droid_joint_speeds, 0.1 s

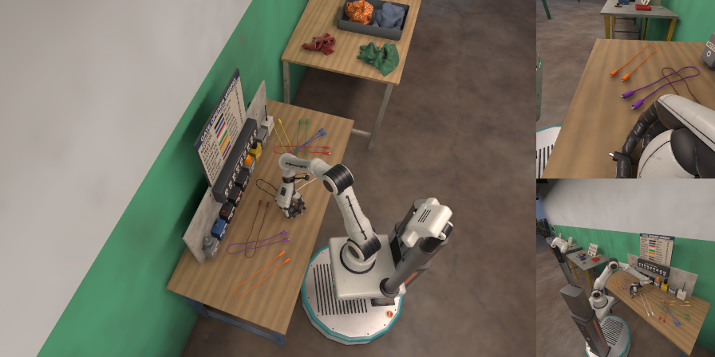R joints 56 31 104 -130 -92 103, 321 -275 17, -44 22 -87, 66 73 -16, 0, tips 25 51 154, 26 79 157, 9 63 95, -14 59 85, -31 57 77. Torso joints 466. Base. Camera 426 547 1819, 2 -50 -87, -100 5 -5

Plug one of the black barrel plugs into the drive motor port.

[0.03, -0.70, 0.29, -0.02, 0.30, -0.01, 1.00, 0.000, 0.000, 0.000, 0.000, 0.000, 0.000, 0.000, -0.001, -0.014, 0.000, 0.000, 0.000, 0.002, 0.002, -0.011, 0.000, 0.000, 0.000, 0.00]
